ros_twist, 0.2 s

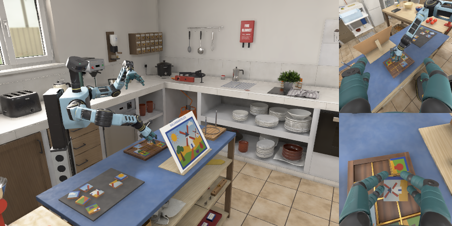R 558 -161 80, 54 27 -80, 51 -86 6, 23, tips 19 -22 129, 19 18 129, -19 33 131, -19 -33 131. L 465 84 437, 15 -80 -58, -99 -9 -13, 112, tips 19 66 131, 19 -66 131, -19 -66 131, -19 66 131. Base. Camera 389 -1820 848, 17 93 -32, 98 -18 -2

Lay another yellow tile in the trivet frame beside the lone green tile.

right_twist: {linear: {x: 0.065, y: 0.151, z: -0.027}, angular: {x: 0.01, y: -0.07, z: 0.46}}
right_gripper: {position: 0.022}
right_thumb: {thumb_x: 0.000, thumb_y: 0.000, thumb_z: 0.000}
right_index: {index_x: 0.000, index_y: 0.000, index_z: 0.000}
right_middle: {middle_x: 0.000, middle_y: 0.000, middle_z: 0.000}
right_ring: {ring_x: 0.000, ring_y: 0.000, ring_z: 0.000}
left_twist: {linear: {x: 0.000, y: 0.004, z: 0.000}, angular: {x: 0.00, y: 0.00, z: 0.00}}
left_gripper: {position: 0.112}
left_thumb: {thumb_x: 0.000, thumb_y: 0.000, thumb_z: 0.000}
left_index: {index_x: 0.000, index_y: 0.000, index_z: 0.000}
left_middle: {middle_x: 0.000, middle_y: 0.000, middle_z: 0.000}
left_ring: {ring_x: 0.000, ring_y: 0.000, ring_z: 0.000}
cmd_vel: {linear: {x: 0.000, y: 0.000}, angular: {z: 0.00}}
